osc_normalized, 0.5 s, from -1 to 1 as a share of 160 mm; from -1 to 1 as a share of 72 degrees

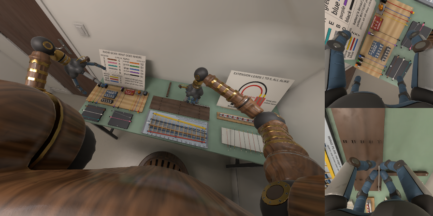R 652 -80 882, 0 0 -100, 73 -69 0, 23, tips 0 -25 177, 17 0 177, 0 17 177, -18 0 177. L 520 633 1063, 21 -27 -94, -37 -91 18, 195, tips 0 110 179, 110 0 179, 0 -110 179, -110 0 179. Base. Camera 101 20 1635, 48 13 -87, 25 -97 0

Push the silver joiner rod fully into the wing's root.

[0.016, -0.017, -0.004, 0.003, 0.000, -0.004, 0.76, 0.000, -0.019, 0.038, 0.108, 0.000, 0.061, 0.000, 0.113, 0.061, -0.109, 0.000, 0.061, 0.000, 0.000, 0.000, 0.000, 0.000, 0.000, -1.00, 0.000, 0.000, 0.000, 0.000, 0.000, 0.000, 0.000, 0.000, 0.000, 0.000, 0.000, 0.000, 0.000, 0.000, 0.000]
